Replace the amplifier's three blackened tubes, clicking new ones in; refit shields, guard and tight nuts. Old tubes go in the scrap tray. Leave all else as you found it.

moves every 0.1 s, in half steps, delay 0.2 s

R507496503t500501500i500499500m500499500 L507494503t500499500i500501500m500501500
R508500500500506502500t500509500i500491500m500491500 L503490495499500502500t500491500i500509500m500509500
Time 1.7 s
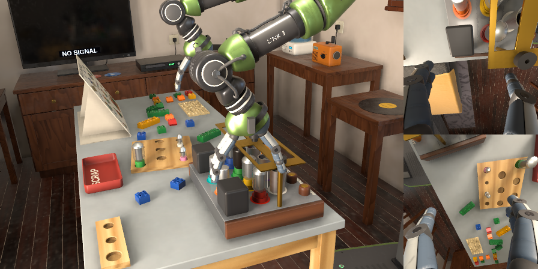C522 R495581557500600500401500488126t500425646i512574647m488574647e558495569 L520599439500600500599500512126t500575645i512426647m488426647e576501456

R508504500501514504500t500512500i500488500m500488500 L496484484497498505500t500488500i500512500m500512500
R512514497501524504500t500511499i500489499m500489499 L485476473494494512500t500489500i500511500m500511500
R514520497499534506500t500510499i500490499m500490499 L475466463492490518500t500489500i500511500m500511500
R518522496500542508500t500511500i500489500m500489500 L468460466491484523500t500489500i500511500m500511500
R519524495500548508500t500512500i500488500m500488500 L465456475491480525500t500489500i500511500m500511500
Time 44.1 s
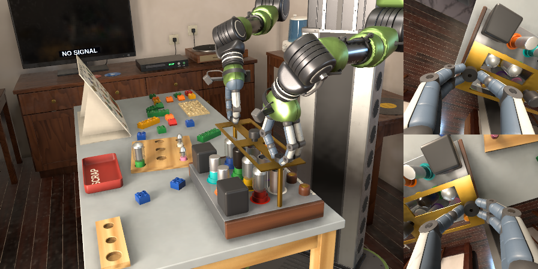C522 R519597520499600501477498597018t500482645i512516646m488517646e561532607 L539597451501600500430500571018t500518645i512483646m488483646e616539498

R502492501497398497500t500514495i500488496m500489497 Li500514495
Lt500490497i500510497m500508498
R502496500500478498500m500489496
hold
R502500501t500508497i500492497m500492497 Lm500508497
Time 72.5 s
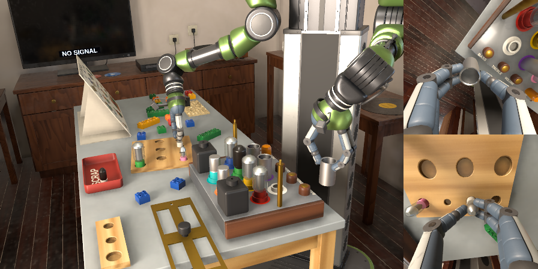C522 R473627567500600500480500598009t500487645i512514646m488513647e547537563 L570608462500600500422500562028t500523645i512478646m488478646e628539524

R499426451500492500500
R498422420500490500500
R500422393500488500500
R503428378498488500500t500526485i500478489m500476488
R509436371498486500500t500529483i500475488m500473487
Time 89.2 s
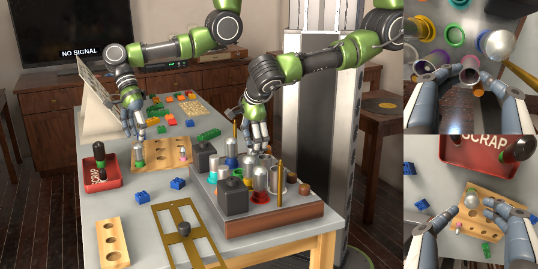C522 R443612532500600500440500580043t500469646i512530647m488530647e515539566 L530615506500600500463500593028t500522645i512477647m488477646e618540511

R506538501 L502452500t500467482i500528487m500529488
R504534501 L502428501498502500500
R504530501t500505500i500496500m500496500 L504412501t500468483i500529487
R502522501i500495500m500495500 L509408496500504500500
R502514501t500506500i500495500m500495500 L519422483500504500500
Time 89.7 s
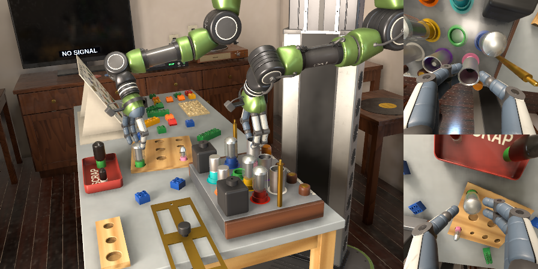C522 R444619532500600500440500580043t500470646i512530647m488530647e514539566 L530607505500600500464500593027t500521644i512477646m488477646e620540511

Rt500506500i500495500m500495500 L540448460500506500500
Rt500506500i500495500m500495500 L562472438
Rt500501500i500499500m500499500 L580498420500506498500
Rt500514495i500490497m500490497 L590514409500506498500
R502500500t500527487i500479492m500479492 L593528406500506498500
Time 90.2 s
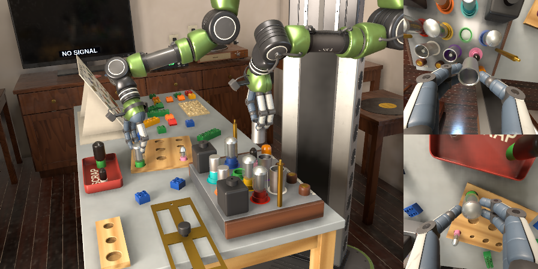C522 R444622533500600500440500580031t500476646i512524647m488524647e513539566 L536594499499600500467500594027t500521644i512477647m488477646e624540513

Rt500535480i500472488m500472488 L592534409500506500500
Rt500533482i500472488 L580532422
Ri500470488m500471488 L563526436500504500500
L542518459
L524510480498502499500
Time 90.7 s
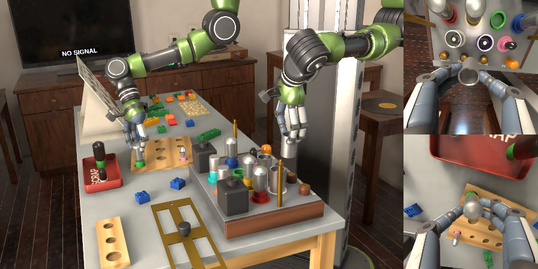C522 R444622532500600500440500580026t500480644i512524646m488523646e513539566 L553600481499600501470499595027t500521644i512477647m488477646e627540517

hold
hold
hold
R502486501 Lt500469484
R502472501
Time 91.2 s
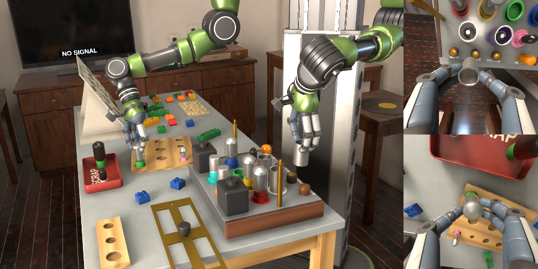C522 R444622532500600500440500580026t500480644i512524646m488523646e513539566 L557601478500600500471500596027t500521644i512477647m488477646e627539517

R502462501
R502456501
R502440501502496500500
R504424499502494500500
R511410495500490500500
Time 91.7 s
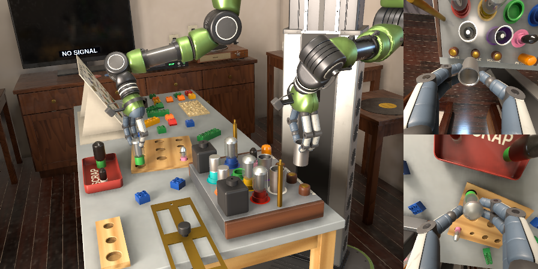C522 R444616532500600500440500580026t500480644i512524646m488523646e515539566 L557601478500600500471500596027t500521644i512477647m488477646e627539517

R528408487500488500500
R555414471500486500500
R584426456500484500500
R606438445500482500500
R619448437500482500500t500531484i500470487
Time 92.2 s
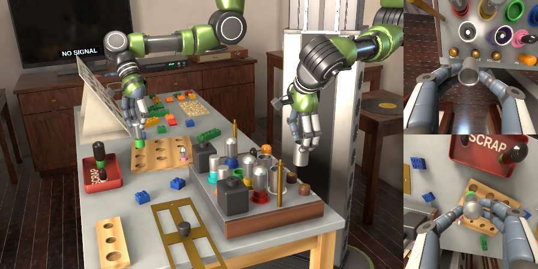C522 R448600530500600500435499576026t500480644i512524646m488523646e522540567 L557601478500600500471500596027t500521644i512477647m488477646e627539517

R624458434500482498500
R626464434500482498500
R626468434500482498500
R626470434498482499500
R626472434498482499500
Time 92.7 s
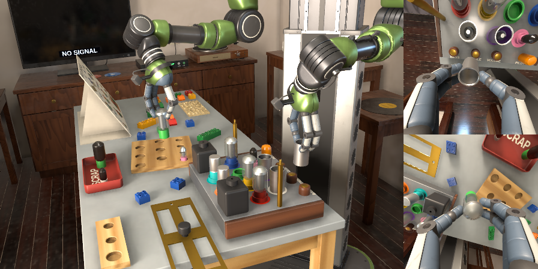C522 R472590517499600501426499567026t500480644i512524646m488523646e534539574 L557601478500600500471500596027t500521644i512477647m488477646e627539517

R626472434498482499500 Lt500469485i500530486m500530487
R628474431500482498500
R628478431500482498500
R628486431498482499500
R622498435498482499500
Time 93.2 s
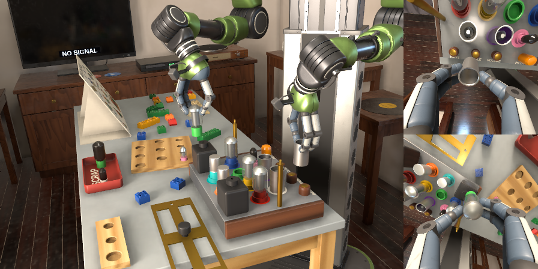C522 R497585503499600501418499557026t500480644i512524646m488523646e535539581 L557601478500600500471500596027t500521644i512477646m488477646e627539517

R604518445498484499500
R580540457500486498500
R549574474500486498500
R524598488500486498500
R509604496498486499500
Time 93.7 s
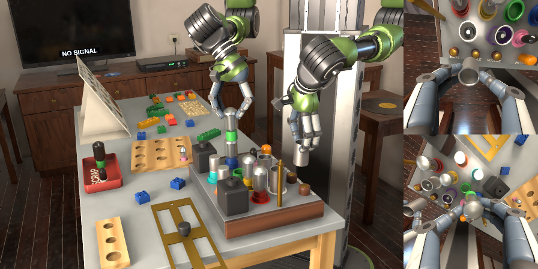C522 R518587492499600501412499547026t500480644i512524646m488523646e530539581 L557601477500600500471500596027t500521644i512477646m488477646e627539517

R502592501498488500500
R500560502t500530485m500470487
R500532502
hold
hold
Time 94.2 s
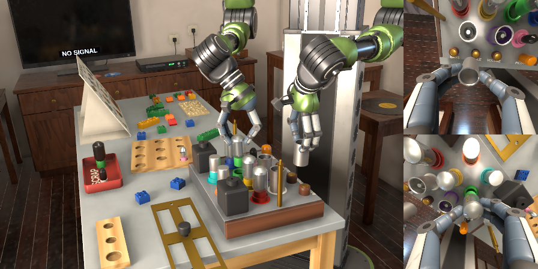C522 R519604491500600500408499540026t500480644i512524646m488523646e530539580 L557601477500600500471500596027t500521644i512477646m488477646e627539517

hold
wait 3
R501498504 Lt500470486
hold
hold
hold
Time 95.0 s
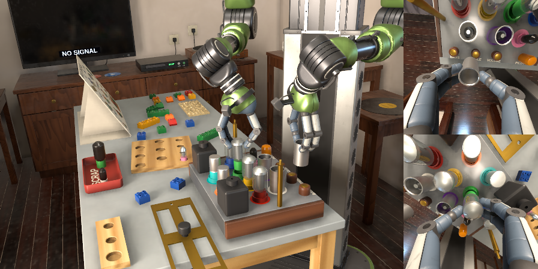C522 R519605491499600500408499540026t500480644i512524646m488523646e530539580 L557601477500600500471500596027t500521644i512478646m488477646e627539517

R502504501
R502510501
R502518501500500498500
R502522501t500530486i500469486
R500524502
R500524502
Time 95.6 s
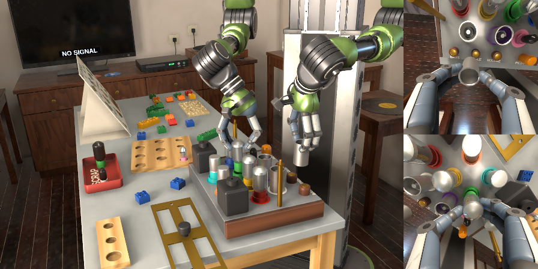C522 R520608491500600500408500540026t500480644i512523646m488523646e530539579 L557601477500600500471500596027t500521644i512478646m488477646e627539517

R500526502
R502526501
R501526504
R501532504
R499532504t500534482i500473490m500473490
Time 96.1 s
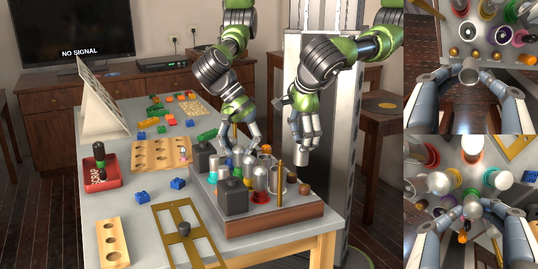C522 R520611491500600500408500540026t500479644i512522645m488522645e529539579 L557601478500600500471500596027t500521644i512478646m488477646e627539517

L498500499
R501522504
R501512504
R501502504502500500500
R501496504
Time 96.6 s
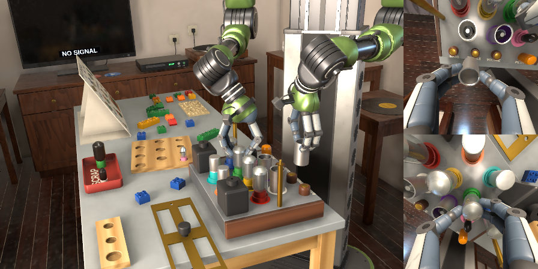C522 R520611491500600499408500540026t500479644i512523645m488522645e529539579 L557602478500600500471500596027t500521644i512478646m488477646e627539517

hold
R500496502
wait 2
R500498502500498498500t500526488i500479492m500479492
Rt500509497i500492498m500493498
Rt500499500i500501500m500501500
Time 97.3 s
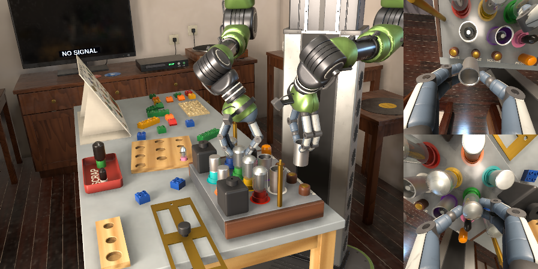C522 R520611491500600500408499540027t500479644i512523646m488523646e529539579 L557601477500600500471500596027t500522644i512478646m488477646e627540517

R502498501500500500500t500498500i500502500m500502500
R502488501500504500500t500498500i500503500m500503500
R503474503500508500500t500497500i500504500m500504500
R509456510500518500500
R515450521500528500500t500502501i500497500m500496500
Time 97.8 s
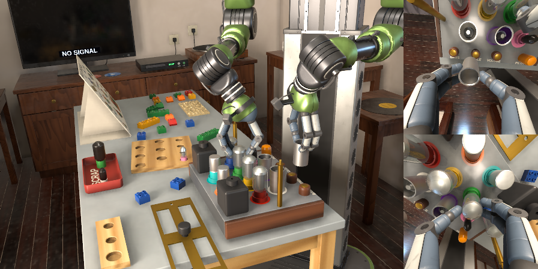C522 R520610491500600500409500540033t500475644i512526646m488526646e529539579 L557601477500600500471500596027t500522644i512478646m488477646e627539517

R529458538500540500500m500496500
R539474553498546500500m500496501
R545498559498548500500t500499500i500500501m500501500
R545518559500550500500t500507498i500495499m500495499
R536542549500550500500t500501500i500498500m500498500
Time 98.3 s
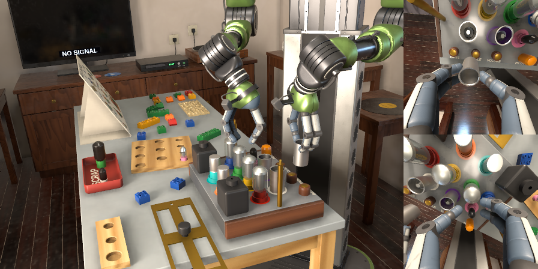C522 R524603497500600500420500560030t500477645i512524646m488524647e532537592 L557601477500600500471500596027t500521644i512478646m488477646e627539517

R527558537500548500500t500506499i500495499m500494499
R517560521498540500500t500497501i500500501m500500501
R509556512498530500500 Lt500470487i500530486m500530486
R505548505498518500500
R503542503t500503500i500496500m500496500
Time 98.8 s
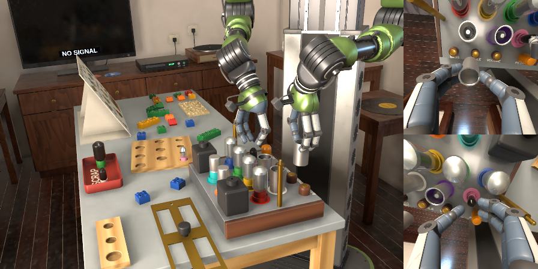C522 R530611505500600500443500582024t500479645i512521646m488520646e530534602 L557601478500600500471500596027t500522644i512478646m488477646e627540517

R502530501i500495500m500494500
R500518500t500504500i500495500m500494500 Lt500468485i500528487m500528487
R500508500500500500500t500504501i500495500m500494500
Rt500504501i500495500m500494500
Rt500505500i500495500m500494500
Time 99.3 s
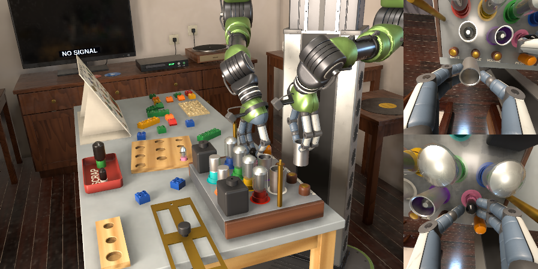C522 R531618505500600500448500585018t500481645i512517647m488516647e529534601 L557601478500600500471500596027t500523645i512479646m488478645e627539517

Rt500502499i500499499m500498499
Rt500514494i500490496m500489495
Rt500526485i500480490m500479489
Rt500534478i500472486m500472485
Rt500532479i500473486m500474486
R500496500t500529482i500475487m500476487
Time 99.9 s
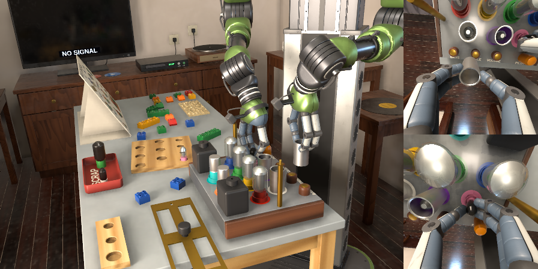C522 R531619505500600500448500585009t500486644i512514646m488511646e529534601 L557601478500600500471500596027t500523645i512479646m488478645e627540517

Rt500524487i500479490m500480490
Rt500522489i500481492m500482492
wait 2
R500484500t500527485i500477489m500478489
R500470500t500530482i500474487m500475487
R500458500t500531481i500473486m500474486
R500452502
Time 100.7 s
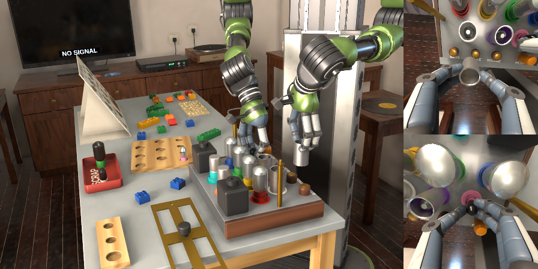C522 R531618505500600500448500585008t500487644i512514646m488511646e529534601 L557601478500600500471500596027t500523645i512479646m488478645e627539517

R500434502500504500500t500526486i500476489m500478489
R500412502500508500500t500521489i500480491m500481491
R499396502500512500500
R492390502500512500500
R464408506500512500500t500523488i500478490m500480490
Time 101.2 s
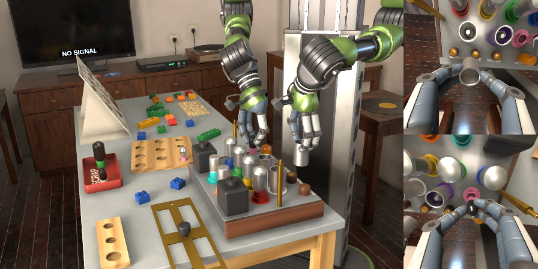C522 R530605505500600500450500586008t500487644i512514646m488511646e529533605 L557601478500600500471500596027t500523645i512479646m488478645e627539517

R430434510500512500500t500526486i500476488m500478489
R394464512502514500500t500529483i500473486m500475487
R369488512500514500500t500526486i500476488m500478489
R357506513500516500500t500529483i500473486m500475487
R352518516500516502500t500530482i500472485m500474486
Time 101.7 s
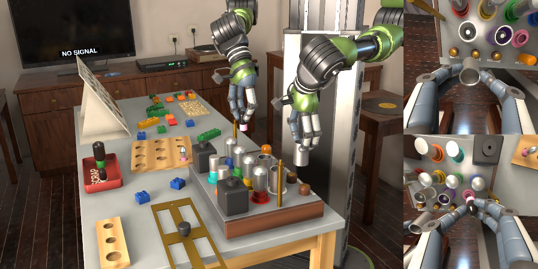C522 R519590506500600500458500591008t500487644i512514646m488511646e539533603 L557601478500600500471500596027t500523645i512479646m488478645e627540517

R350522516500516502500
R350526516500516502500
R350528516500516502500
R350528516500516502500
R350528516500516502500
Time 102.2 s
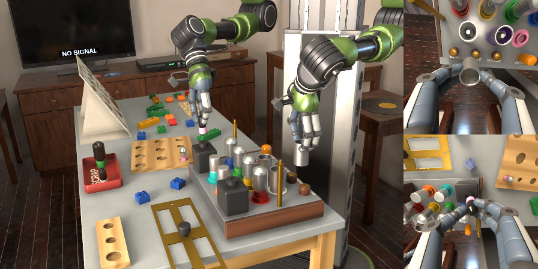C522 R490594508501600499468501595008t500487644i512514646m488511646e543537585 L557601477500600500471500596027t500523645i512479646m488478645e627539517

R350528516500516502500
R350528516502516501500
R350528518502516501500
R352526518500516502500
R352528518500516502500
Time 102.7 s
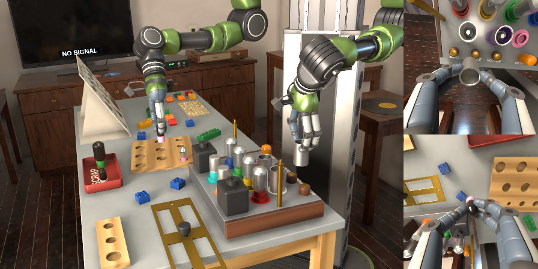C522 R459600511500600500478500598008t500487644i512514646m488511646e528540570 L557601477500600500471500596027t500523645i512479646m488478645e627539517

R354532515500516502500
R356538515500516502500
R360550516500516502500
R370560516500514502500
R400568511500512502500
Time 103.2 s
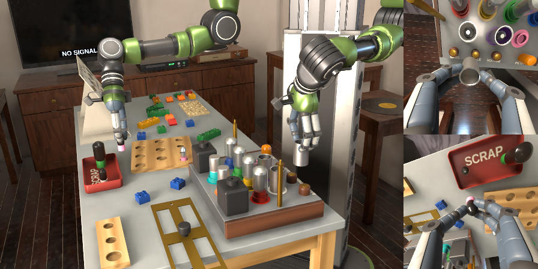C522 R430607514501600500489500599008t500487644i512514646m488511646e505537561 L557601478500600500471500596027t500523645i512479646m488478645e627539517

R434568507500510502500
R466550506500508502500
hold
hold
Rt500525487i500475487m500477488
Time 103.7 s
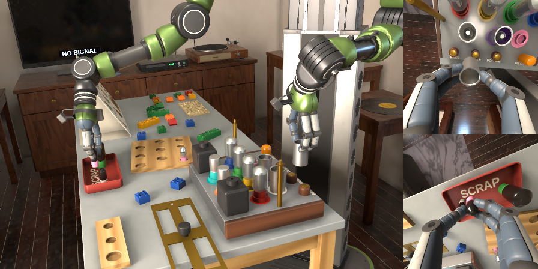C522 R413620516500600500497500600008t500487644i512514646m488511646e489531557 L557601478500600500471500596027t500523645i512479646m488478645e627539517

Rt500520491i500479490m500481491
hold
hold
R504516501
R507532503
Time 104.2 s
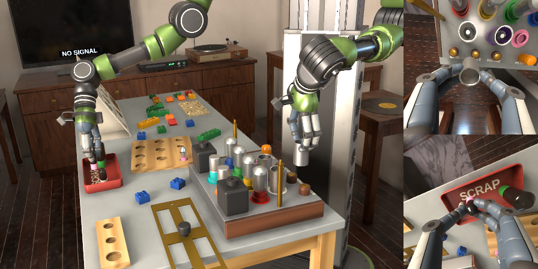C522 R413620516500600500497500600009t500486644i512514646m488511646e489531557 L557601478500600500471500596027t500523645i512479646m488478645e627539517

R507542503
R505542503
R505536503
R502528501t500516493i500484493m500486494
R504520501t500506498i500494498m500495498
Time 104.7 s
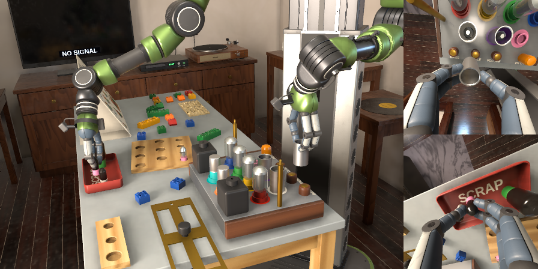C522 R413627516500600500497500600009t500486644i512514646m488511646e485529556 L557601478500600500471500596027t500523645i512479646m488478645e627539517

R502512500t500499500i500501500m500501500
Rt500498500i500502500m500502500
Rt500497500i500503500m500503500
Rt500497500i500504500m500504500
R502500501t500493500i500506500m500510500
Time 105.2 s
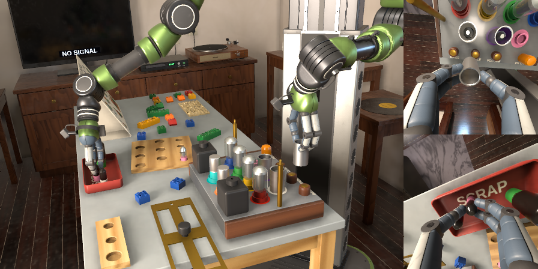C522 R413630516500600500497500600014t500484645i512516646m488513646e482528555 L557601478500600500471500596027t500523645i512479646m488478645e627539517

Rt500495500m500508500
Ri500503500
hold
hold
R504496501t500500501
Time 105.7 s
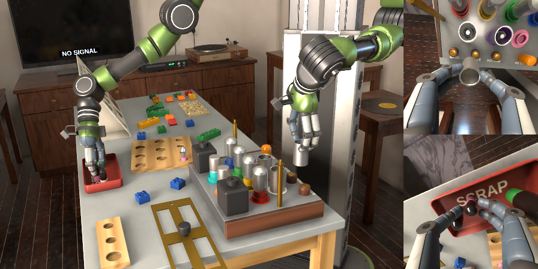C522 R413631516500600500497500600027t500477645i512522646m488522646e482528555 L557601478500600500471500596027t500523645i512479646m488478645e627539517

hold
hold
hold
R504476501500494498500
R509454502500490498500
R525434509500480500500
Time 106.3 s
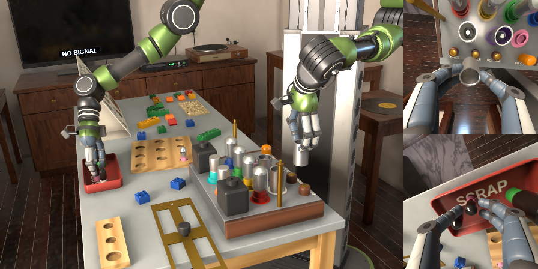C522 R413631516500600500497500600028t500477646i512522646m488522646e483528555 L557601478500600500471500596027t500523645i512479646m488478645e627539517

R547428518500472500500
R581442529500464500500
R608462539500458500500
R627482544500454500500
R635494549500452500500
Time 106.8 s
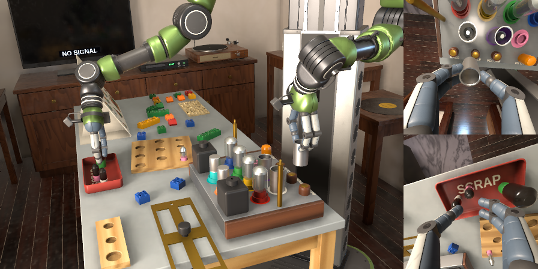C522 R421619519500600500481500598028t500477646i512522646m488522646e498535560 L557601478500600500471500596027t500523645i512479646m488478645e627539517

R638500548500452498500
R638504548500452498500
R638504548500452498500
R638504548500452500500
R636504548502452500500
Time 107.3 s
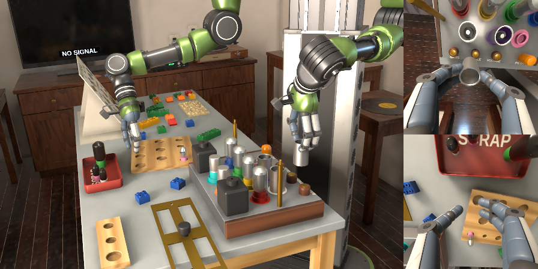C522 R447619528500600500450500587028t500477646i512522646m488522646e521540567 L557601478500600500471500596027t500523645i512479646m488478645e627539517

R634502547502454500500
R616502541501460498500
R594502534500468498500
R561502523500478498500
hold
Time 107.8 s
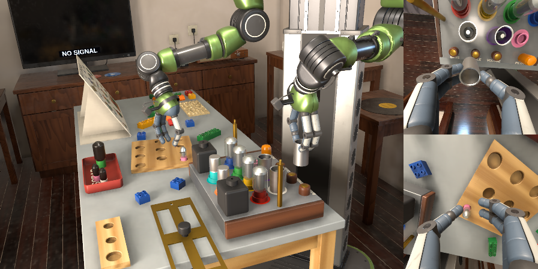C522 R473619537500600500426500567028t500477646i512522646m488522646e540539573 L557601478500600500471500596027t500523645i512479646m488478645e627540517

hold
hold
hold
Lt500467484m500527488
hold
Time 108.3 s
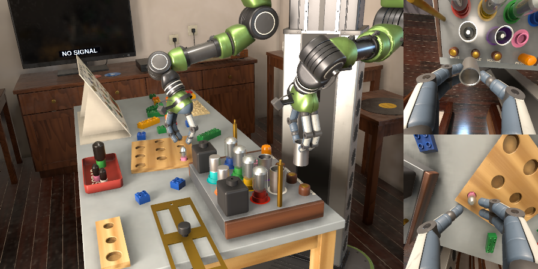C522 R478620539500600500421500562028t500477646i512522646m488522646e543538574 L557601477500600500471500596027t500523645i512479646m488478645e627539517

hold
hold
R500500500
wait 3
R502516501
R502532501
R502540501
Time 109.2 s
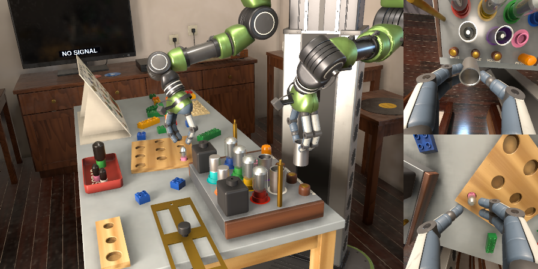C522 R478620539501600500421500562028t500477646i512522646m488522646e543538574 L557601478500600500471500596027t500523645i512479646m488478645e627539517

R500538502
R500534502
R500530502t500505500i500496500m500496500
R500524502t500506500i500495500
R502516501t500506500m500496500
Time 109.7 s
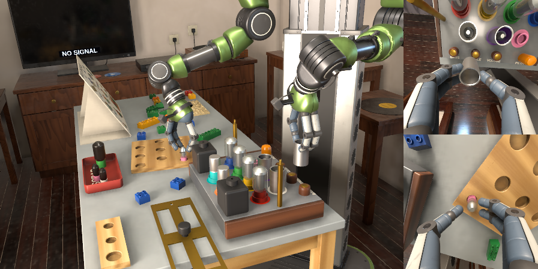C522 R478628539501600500421500562026t500478646i512521646m488522646e540539573 L557601478500600500471500596027t500523645i512479646m488478645e627539517

Rt500506500i500495500m500496500
Rt500506500i500495500m500496500
Rt500506500i500495500m500496500
Rt500502499i500499500m500499500
Rt500514493i500490496m500490496
Rt500527484i500480490m500480491
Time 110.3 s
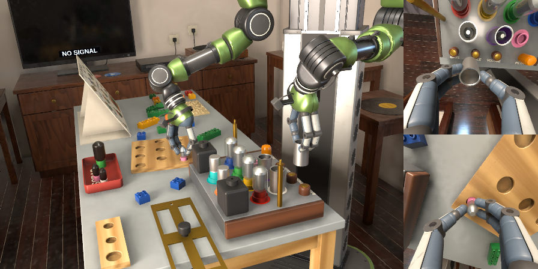C522 R478630539501600500421500562013t500486647i512515647m488517647e540539573 L557601478500600500471500596027t500523645i512479646m488478645e627539517

R500492502t500533477i500472485m500473486
R500480502t500531480i500474486m500472486
R500468502i500474487
R502462500t500529483
R502450500500502500500
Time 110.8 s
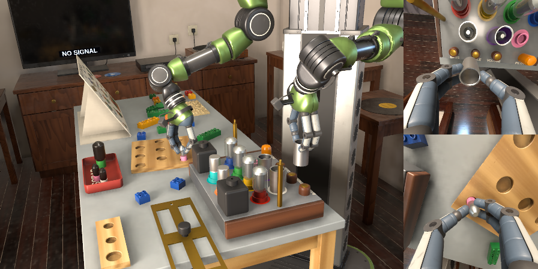C522 R478628539501600500421500562008t500490643i512514646m488516646e540539573 L557601478500600500471500596027t500523645i512479646m488478645e627540517

R502436500500506500500
R504422493500508500500
R512412479500510500500
R524412453500510500500
R540420425500510500500
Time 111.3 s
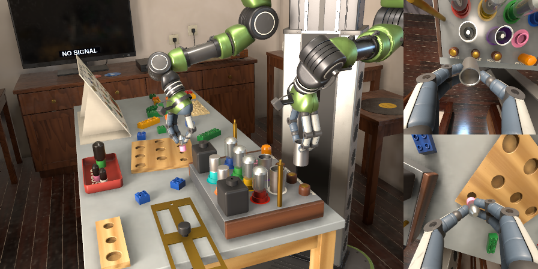C522 R478617539500600500423500564008t500490643i512514646m488516646e545538575 L557601478500600500471500596027t500523645i512479646m488478645e627539517

R556430407500512500500
R571436399498512500500
R585440404498512500500
R599442415498512499500
R611446431498514499500t500528483i500473486m500471485
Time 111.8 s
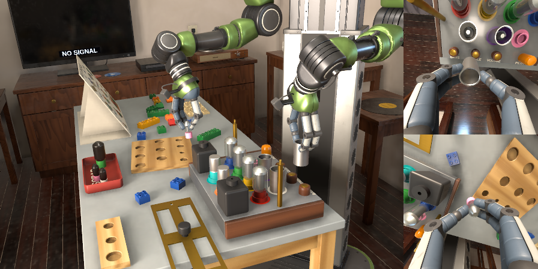C522 R487602523500600501428499570008t500490643i512514646m488516646e547536583 L557601477500600500471500596027t500523645i512479646m488478645e627540517

R623450447498516499500
R632462457498516499500
R635480464498516499500
R631504470498516499500
R619532472498516499500
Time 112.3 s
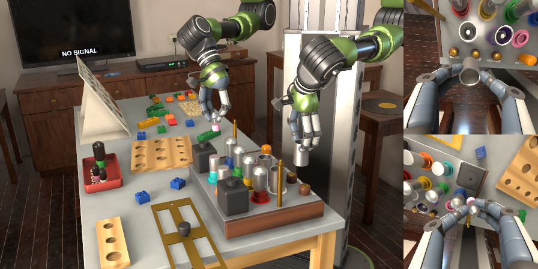C522 R510592510500600501436499577008t500490643i512514646m488516646e542533599 L557601477500600500471500596027t500523645i512479646m488478645e627540517

R592562479498514499500
R558590486498514500500
R529602493498512500500
R512598499500512500500
R504574501
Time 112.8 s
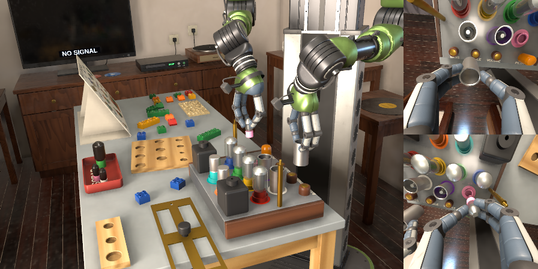C522 R529601506500600500444500583008t500490643i512514646m488516646e531533604 L557601478500600500471500596027t500523645i512479646m488478645e627540517

R502544501
R500520502498502500500
hold
hold
hold
